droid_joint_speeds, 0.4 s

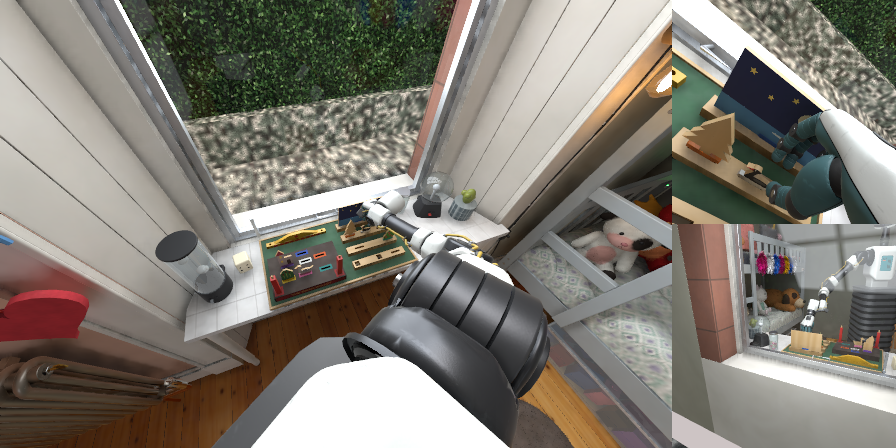R joints -6 49 72 37 -37 22, 383 -630 825, 0 0 -100, 88 -47 0, 21, tips 15 29 124, 24 65 125, 7 65 125, -10 40 66, -21 39 59. Torso joints 444. Base. Head -47 49. Camera 51 -76 1548, 44 -47 -76, -73 -68 0

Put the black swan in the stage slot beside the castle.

[0.14, -0.13, -0.21, -0.01, 0.06, -0.18, 0.89, 0.000, 0.014, 0.000, 0.001, -0.013, 0.000, 0.000, -0.014, 0.000, 0.000, 0.000, 0.000, 0.000, 0.000, 0.000, 0.000, 0.000, 0.000, 0.000, 0.00, 0.00]
